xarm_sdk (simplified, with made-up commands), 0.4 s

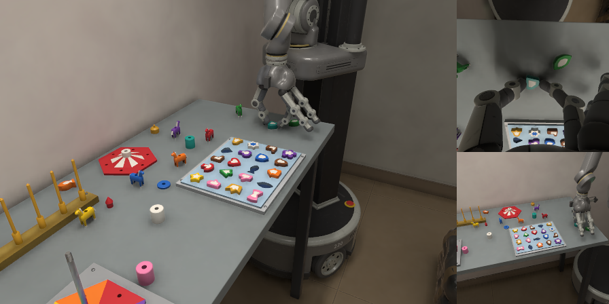R 311 225 828, 0 0 -100, -51 86 0, 25, tips 0 -25 176, 30 125 157, 0 23 179, -30 124 157. Base. Camera 910 1042 1278, -41 -77 -49, -88 48 -2
arm.set_servo_cartesian([311.5, 225.5, 828.3, 180.0, 0.2, -149.5])
arm.set_gripper_position(138)
arm.move_thumb(0.0, -24.9, 176.3)
arm.move_index(30.3, 124.9, 156.6)
arm.move_middle(0.0, 23.1, 178.6)
arm.move_ring(-30.3, 124.5, 157.3)
base.move(0.0, 0.0, 0.0)

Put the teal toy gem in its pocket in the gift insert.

arm.set_servo_cartesian([313.9, 226.2, 829.3, 180.0, 0.2, -151.3])
arm.set_gripper_position(49)
arm.move_thumb(0.0, -21.7, 175.0)
arm.move_index(30.3, 118.4, 162.1)
arm.move_middle(0.0, 18.0, 176.5)
arm.move_ring(-30.3, 120.5, 160.8)
